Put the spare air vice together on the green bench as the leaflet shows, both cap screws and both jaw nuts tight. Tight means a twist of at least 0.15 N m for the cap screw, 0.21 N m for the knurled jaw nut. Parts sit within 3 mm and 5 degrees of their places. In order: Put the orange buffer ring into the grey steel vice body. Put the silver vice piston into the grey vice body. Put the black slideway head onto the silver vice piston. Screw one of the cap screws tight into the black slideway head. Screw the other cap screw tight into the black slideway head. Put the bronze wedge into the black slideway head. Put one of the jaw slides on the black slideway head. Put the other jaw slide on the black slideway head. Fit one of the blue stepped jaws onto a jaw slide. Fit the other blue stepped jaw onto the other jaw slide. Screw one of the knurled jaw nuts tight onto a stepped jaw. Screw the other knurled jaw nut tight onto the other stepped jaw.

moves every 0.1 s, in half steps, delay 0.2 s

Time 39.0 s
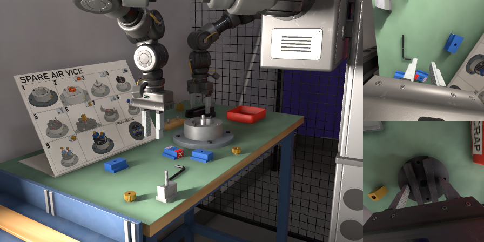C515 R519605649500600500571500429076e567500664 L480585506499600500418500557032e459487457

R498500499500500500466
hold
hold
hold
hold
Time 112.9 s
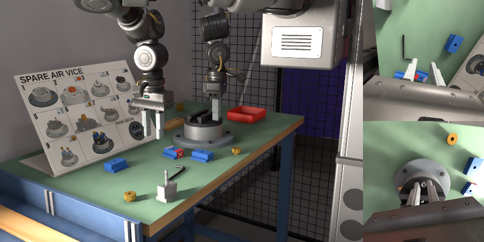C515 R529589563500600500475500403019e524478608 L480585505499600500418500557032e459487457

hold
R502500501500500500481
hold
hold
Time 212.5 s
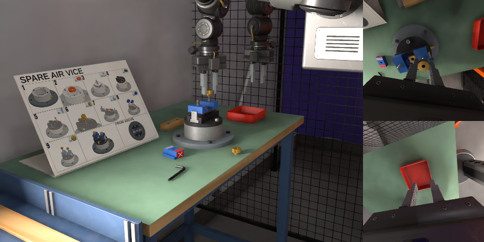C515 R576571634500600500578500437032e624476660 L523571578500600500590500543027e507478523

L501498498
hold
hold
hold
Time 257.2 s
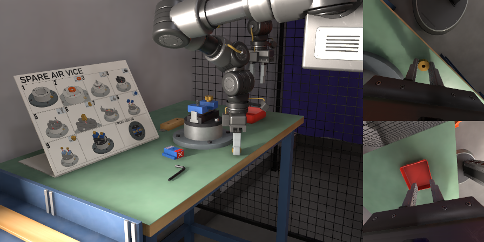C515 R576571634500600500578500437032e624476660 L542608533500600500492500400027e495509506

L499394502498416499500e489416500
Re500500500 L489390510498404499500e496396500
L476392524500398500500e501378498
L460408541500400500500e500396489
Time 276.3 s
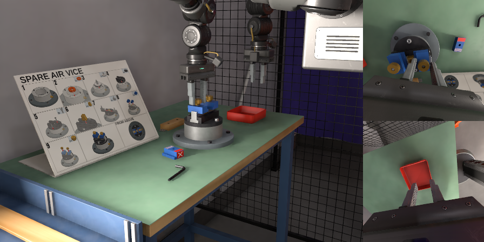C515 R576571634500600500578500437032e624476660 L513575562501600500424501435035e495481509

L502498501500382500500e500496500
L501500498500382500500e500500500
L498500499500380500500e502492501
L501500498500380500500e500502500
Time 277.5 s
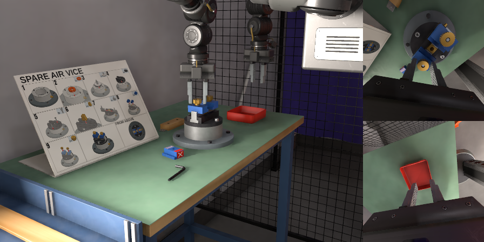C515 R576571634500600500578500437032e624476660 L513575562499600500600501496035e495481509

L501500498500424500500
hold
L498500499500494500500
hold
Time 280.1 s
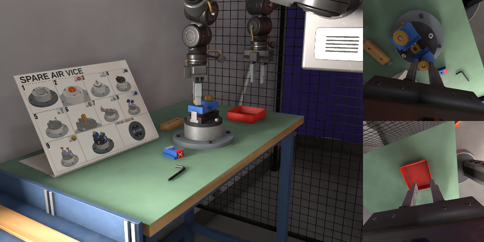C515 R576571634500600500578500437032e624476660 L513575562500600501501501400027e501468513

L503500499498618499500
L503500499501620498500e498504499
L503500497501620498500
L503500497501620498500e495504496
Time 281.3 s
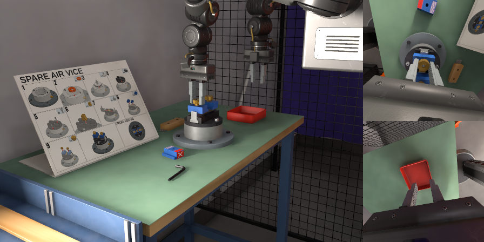C515 R576571634500600500578500437032e624476660 L513575562500600500432500573027e502467514

L501500498498618499500
L501500498500596500500
L501500498500554500500
hold
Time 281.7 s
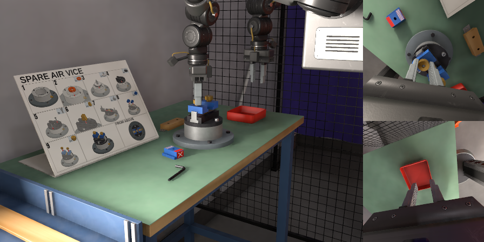C515 R576571634500600500578500437032e624476660 L513575562500600500505500600027e502467515

hold
hold
L501500498500500500510
L501500498500500500508
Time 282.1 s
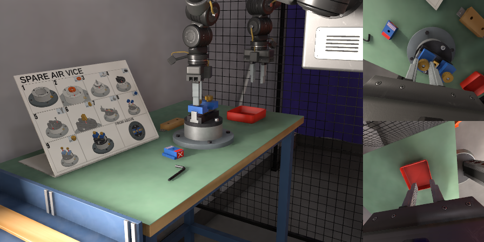C515 R576571634500600500578500437032e624476660 L513575562500600500528500596027e503465515

hold
hold
hold
L500498500
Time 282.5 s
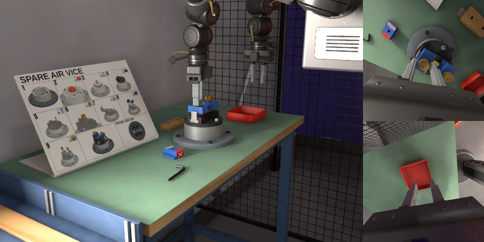C515 R576571634500600500578500437032e624476660 L513575562499600500528500596035e503465515

L500498500500476500500
L500498500500434500500
L500500500500398500500
L500500500500382500500
L498500499500378500500
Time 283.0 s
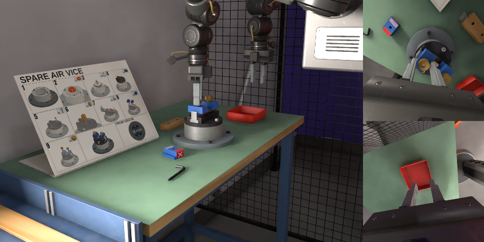C515 R576571634500600500578500437032e624476660 L513575562500600500511500599035e502466515

L500500500500380500500
L500500500500382500500
L500500500500382500500
L501500498500380500500
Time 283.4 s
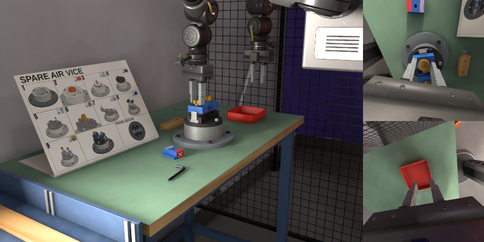C515 R576571634500600500578500437032e624476660 L513575562500600499436501577035e499472512

L500500500500380500500
L500500500499380502500
L500500500500380500500
L500500500500382500500e492520492
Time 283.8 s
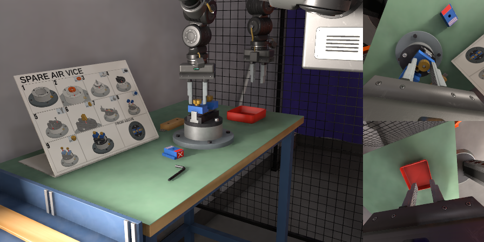C515 R576571634500600500578500437032e624476660 L513575562501600500400501508035e496478510

L501500498500380500500e499500497
L500500500499380502500
L502500501499380502500e503494503
L502500501500380500500
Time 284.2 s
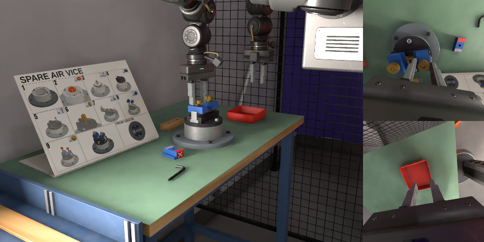C515 R576571634500600500578500437032e624476660 L513575562501600500418501442035e495482509

L500500500500382500500e500496500
L498500499500380500500e500498500
L498500499500380500500
L501500498500380500500e500500500
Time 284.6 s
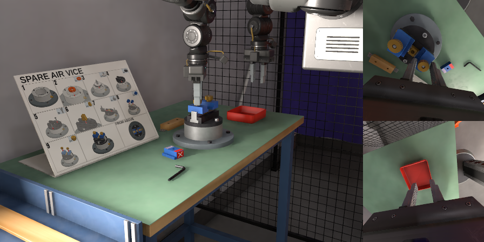C515 R576571634500600500578500437032e624476660 L513575562500600500495500400035e495482509

L501500498500380500500e500498500
L500498500500380500500e505486504
L500500500500380500500
L500500500500380500500e503498503
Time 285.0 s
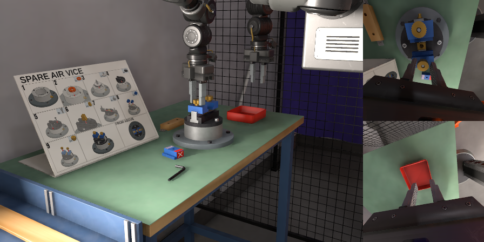C515 R576571634500600500578500437032e624476660 L513575562500600500568500427035e495482509

L500500500500380500500e500498500
L500498500500380500500
L501500498500380500500e500500500
L501500498500404500500
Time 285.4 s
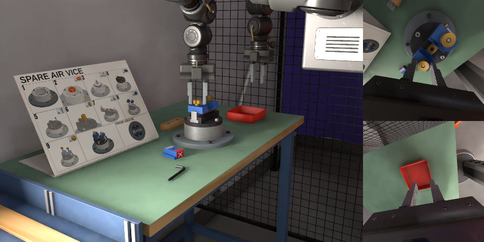C515 R576571634500600500578500437032e624476660 L513575562500600500600500498035e495481509

L500500500500446500500
L500500500
hold
hold
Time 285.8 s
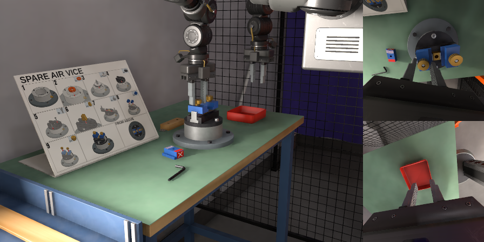C515 R576571634500600500578500437032e624476660 L513575562500600500582500557035e495482509

L500500500500500500478
hold
hold
hold
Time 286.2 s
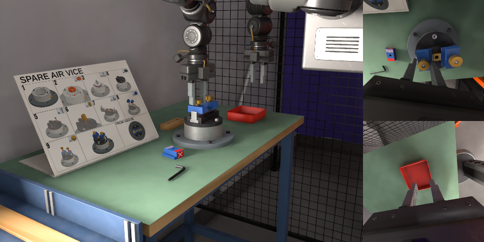C515 R576571634500600500578500437032e624476660 L513575562500600500582500558035e495482509

L501500498500508500500
L501500498500546500500
L501500498500586500500e507476505
L503500499500612500500
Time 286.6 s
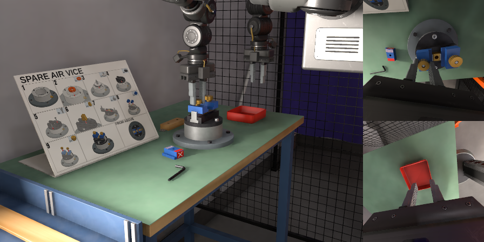C515 R576571634500600500578500437032e624476660 L513575562500600500582500557027e495482509

L503500499500618500500
L502500501500622500500e511472509
L502500501500620500500
L503500499500620500500
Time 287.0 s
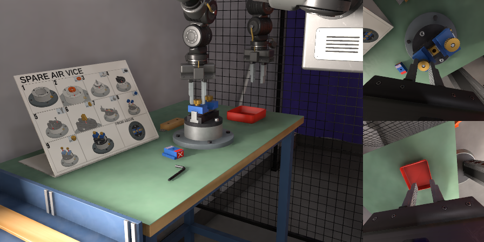C515 R576571634500600500578500437032e624476660 L513575562500600500600501495027e496478510

L503500499500620500500e512472508
L503500499500622500500
L503500499500620500500
L503500499500620500500e517472512
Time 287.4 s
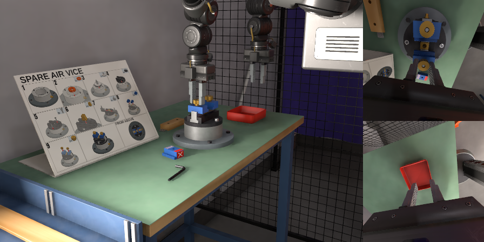C515 R576571634500600500578500437032e624476660 L513575562500600501566501425027e498472512

L503500499498620499500e508486506
L503500499498620499500
L503500499498620499500e500502500
L503500497500620500500
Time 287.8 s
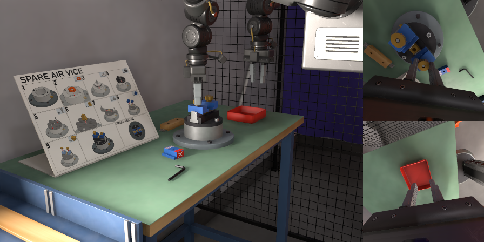C515 R576571634500600500578500437032e624476660 L513575562500600501492501400027e501468513

L503500497500620500500e498502499
L503500497498620499500e499504502
L503500499498620499500e496506498
L501500498499620497500
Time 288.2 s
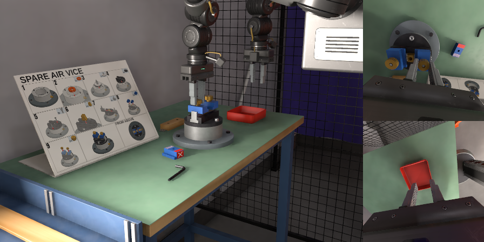C515 R576571634500600500578500437032e624476660 L513575562500600501423500437027e502467514

L501500498499620497500e500500500
L502500496501620498500
L503500497500620500500e498504499
L503500497500620500500e496508498
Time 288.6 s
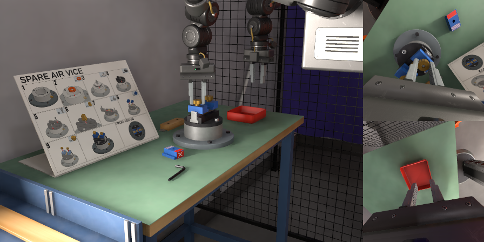C515 R576571634500600500578500437032e624476660 L513575562500600500401500512027e502467514

L501500498498620499500
L501500498499620497500e498502499
L501500498499620497500e500502500
L501500498498620499500
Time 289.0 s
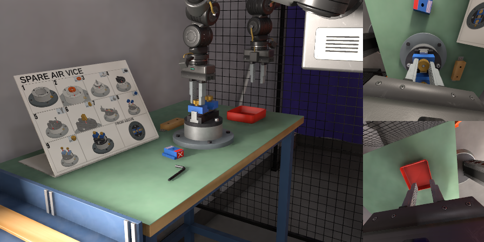C515 R576571634500600500578500437032e624476660 L513575562499600500439500579027e502467514

L501500498498612499500
L501500498500576500500
hold
hold
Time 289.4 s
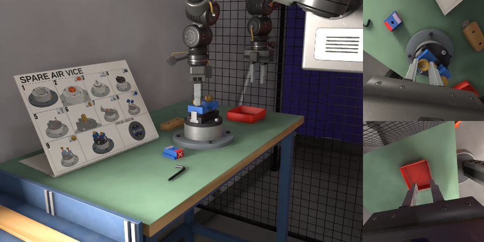C515 R576571634500600500578500437032e624476659 L513575562499600500513500599027e503466515

L501500498
hold
L501500498498500499510
L501500498498500499508
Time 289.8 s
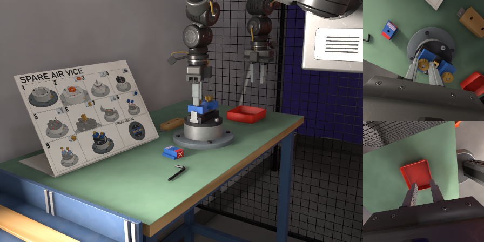C515 R576571634500600500578500437032e624476659 L513575562499600500528500596027e504465515

hold
hold
L500500500502476501500
L500500500502434501500
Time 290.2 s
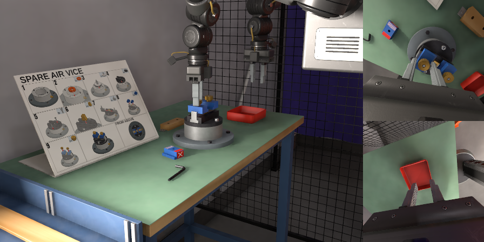C515 R576571634500600500578500437032e624476659 L513575562500600499528501596035e504465516

L500500500500400500500
L500500500500384500500
L500500500500382500500
L500500500500382500500
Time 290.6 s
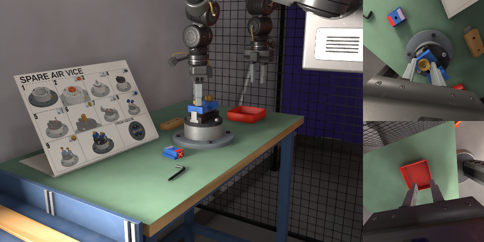C515 R576571634500600500578500437032e624476660 L513575562500600499483501599035e502467514

L500500500500382500500
L501500498500382500500
L500500500500382500500
L500500500500382500500e489522491
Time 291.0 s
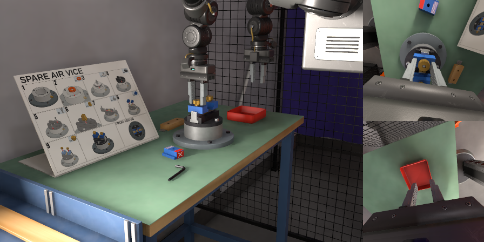C515 R576571634500600500578500437032e624476660 L513575562500600499418501557035e499473512

L500500500500380500500
L500500500499382502500
L500500500499384502500
L500500500500384500500e495520496
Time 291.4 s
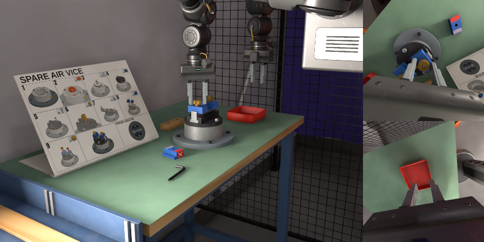C515 R576571634500600500578500437032e624476660 L513575562501600500402501481035e496478510

L500500500502382501500e497504497
L501500498500382500500
L501498498500382500500e500498500
L500500500500384500500e500500500
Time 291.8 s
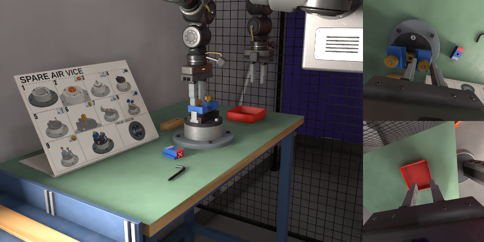C515 R576571634500600500578500437032e624476660 L513576562500600500444501417035e495482509

L500500500500382500500e502492501
L502500501500382500500e500500500
L500498500500382500500e500502500
L500498500500382500500e503496503
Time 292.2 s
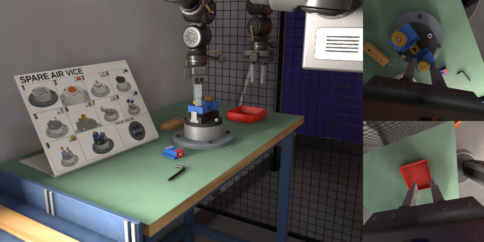C515 R576572634500600500578500437032e624476660 L513576562500600501518500402035e495482509

L498500499500404500500
L500500500500446500500
hold
hold
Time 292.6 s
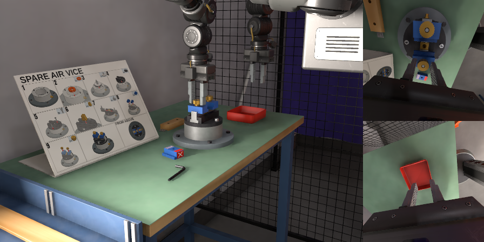C515 R576571634500600500578500437032e624476660 L513575562500600501577501436035e495481509

hold
L501500498500500500478
hold
hold
hold
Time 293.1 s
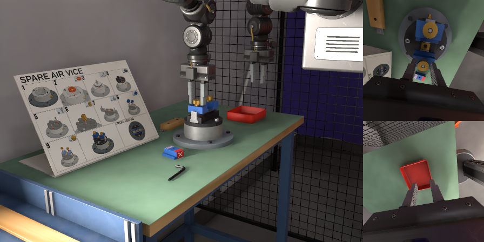C515 R576571634500600500578500437032e624476660 L513576562500600501579500439034e495482509

hold
hold
L500500500500524500500
L500500500500568500500
L500500500500602500500e509472509
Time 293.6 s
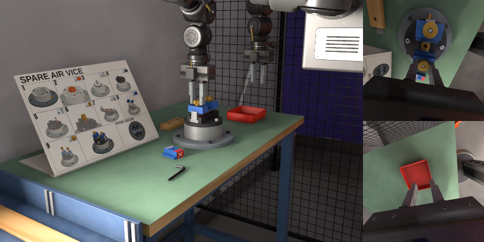C515 R576571634500600500578500437032e624476660 L513575562500600501579500438027e495482509

L500500500500616500500
L503500499500620500500
L503500499500620500500
L503500499500620500500
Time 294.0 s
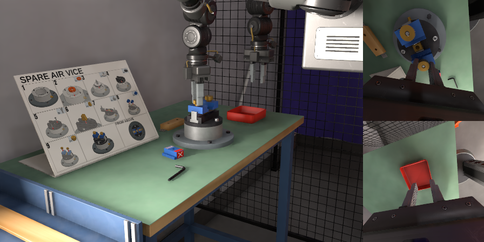C515 R576571634500600500578500437032e624476660 L513576562500600500525500403026e496478510

L503500499501620498500e512470508
L503500499501618498500
L503500499501620498500
L503500499500620500500
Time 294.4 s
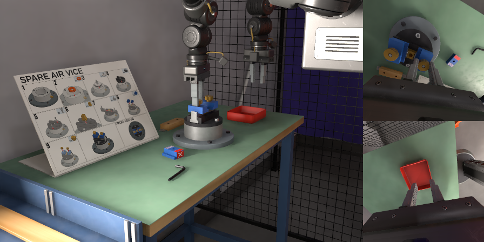C515 R576571634500600500578500437032e624476660 L513576562500600500448500415026e498473512

L503500499501620498500
L503500499501620498500e508488506
L503500499501620498500e500500500
L503500499501620498500
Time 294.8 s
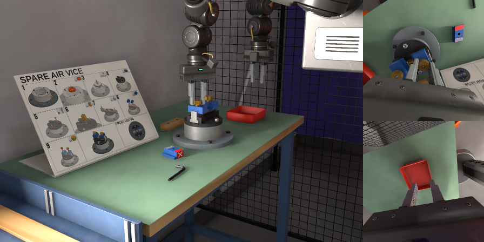C515 R576571634500600500578500437032e624476660 L513576562500600500402500478026e501468514

L503500499501620498500e498504499
L503500499498602499500e498504499
L503500497498568499500
L503500497498544499500
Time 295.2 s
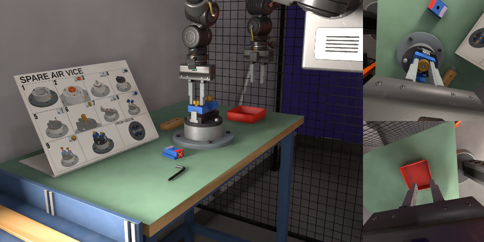C515 R576571634500600500578500437032e624476660 L513576562500600500416500554026e502467514

L503500497500534500500
L501498498500492500500
hold
hold
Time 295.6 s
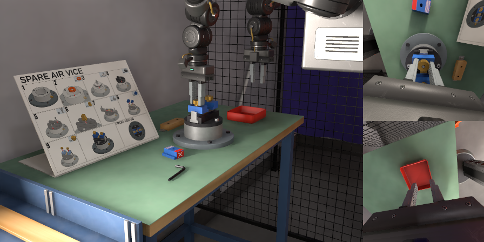C515 R576571634500600500578500437032e624476660 L513576562499600500434500576027e502467515

hold
hold
L503498499500498500510
L503498499500498500508
hold
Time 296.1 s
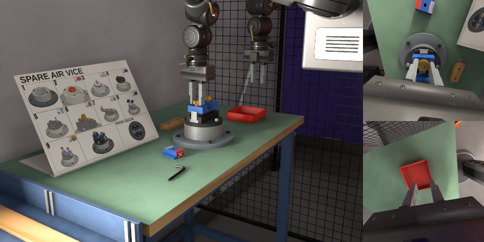C515 R576571634500600500578500437032e624476660 L513576562499600500428500569027e502468514

hold
L500500500
hold
hold
hold
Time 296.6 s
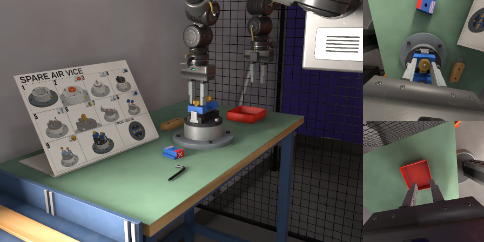C515 R576571634500600500578500437032e624476660 L513575562499600500427500568035e502468514

hold
L502466501
L509432504500500500540
L529406517500500500540
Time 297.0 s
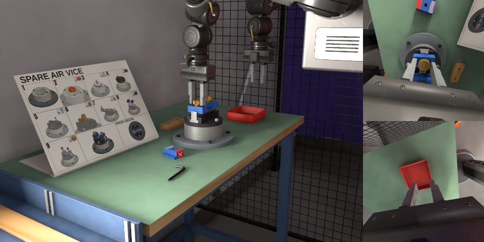C515 R576571634500600500578500437032e624476660 L513575562500600499427500568035e502468514

L555408529500500500540
L576414540500500500540
L583426545501500498540
L580444542501500498527
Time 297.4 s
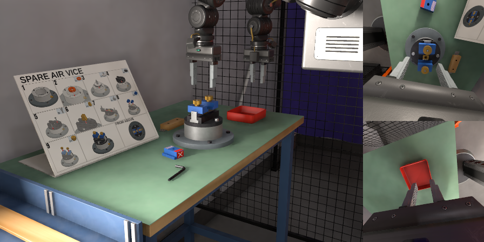C515 R576571634500600500578500437032e624476660 L520559566499600500427500568076e506458514

L571460538
L551486527e541488531
L534506517e526502525
L516512509
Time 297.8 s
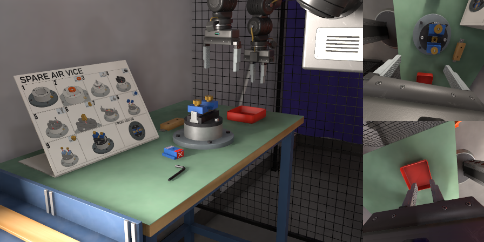C515 R576571634500600500578500437032e624476660 L535548574500600500427500568110e515451520

hold
hold
hold
hold
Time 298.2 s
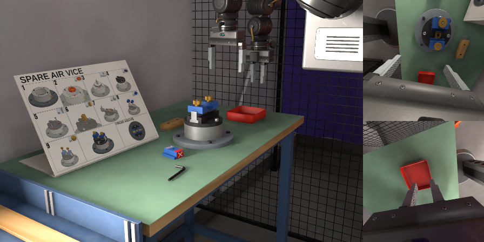C515 R576571634500600500578500437032e624476660 L538550576500600500427500568110e518451523

hold
hold
hold
hold
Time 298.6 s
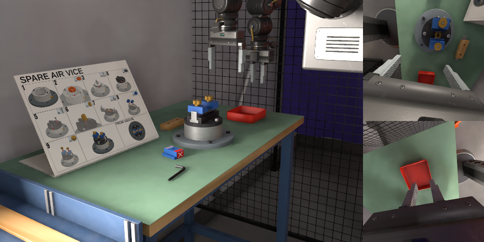C515 R576571634500600500578500437032e624476660 L538550576500600500427500568110e518451523

hold
hold
hold
hold
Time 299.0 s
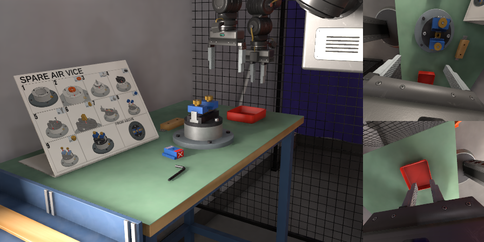C515 R576571634500600500578500437032e624476660 L538550576500600500427500568110e518451523

hold
hold
hold
hold
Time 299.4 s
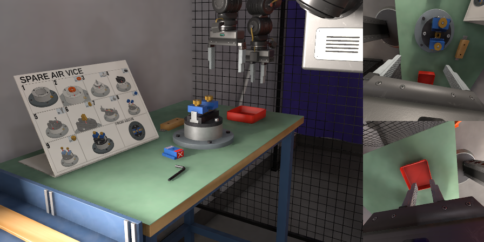C515 R576571634500600500578500437032e624476660 L538550576500600500427500568110e518451523

done
